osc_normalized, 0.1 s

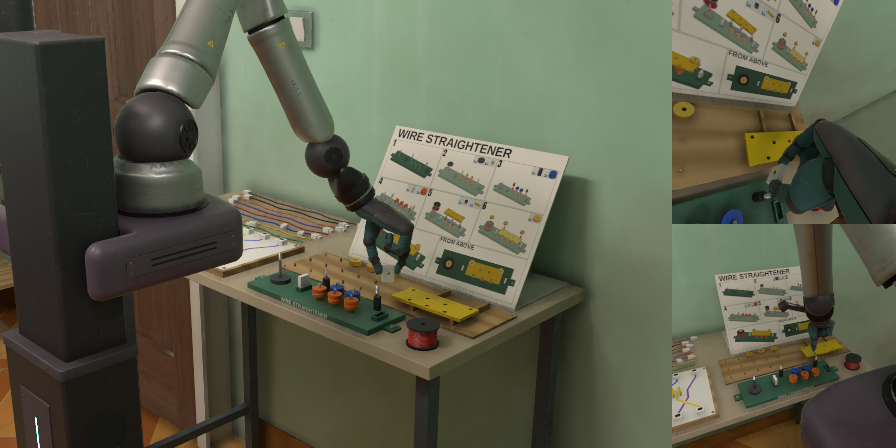R 488 -67 83, -2 -1 -100, 78 -63 -1, 9, tips 15 29 124, 15 61 125, 7 45 63, -10 42 56, -22 42 51. Base. Camera -633 -1068 632, 67 68 -30, 71 -70 0

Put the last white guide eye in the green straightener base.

[-0.062, -0.039, -0.024, -0.001, -0.004, 0.198, 1.00, 0.000, 0.000, 0.000, 0.000, 0.000, 0.000, 0.000, 0.000, 0.000, 0.000, 0.000, 0.000, 0.000, 0.000, 0.000, 0.000, 0.000, 0.000]
